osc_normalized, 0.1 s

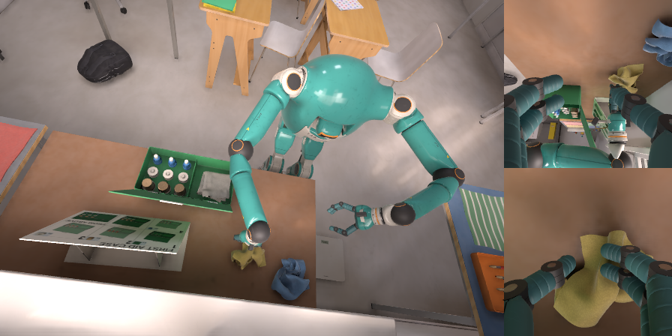R 639 -272 56, -2 0 -100, 0 100 0, 25, tips 0 -21 145, 12 21 146, -12 20 147. L 533 34 197, 0 -64 -77, 100 1 0, 49, tips 0 34 146, 12 -33 147, -12 -33 147. Base. Camera 799 -416 1028, -45 11 -89, -12 98 18

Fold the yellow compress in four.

[0.005, 0.000, -0.033, 0.000, 0.000, 0.000, 0.68, 0.000, 0.026, -0.007, 0.000, -0.018, -0.007, 0.000, -0.020, -0.007, 0.000, 0.000, 0.000, 0.000, 0.000, 0.000, 0.21, 0.000, 0.000, 0.000, 0.000, 0.000, 0.000, 0.000, 0.000, 0.000, 0.000, 0.000, 0.000]
